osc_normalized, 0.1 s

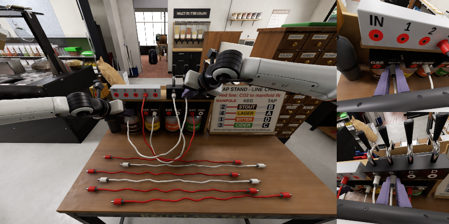R 633 -85 292, 71 24 -66, 0 -94 -34, 16. L 641 204 183, 71 -27 -65, -4 -94 34, 16. Base. Head 0 35. Camera 158 0 534, 82 0 -57, 0 -100 0

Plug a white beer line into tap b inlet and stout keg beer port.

[0.000, 0.000, 0.000, 0.000, 0.000, 0.000, 0.58, 0.001, 0.001, 0.005, -0.003, 0.007, -0.003, 0.58, 0.000, 0.000, 0.000, 0.000, 0.000]
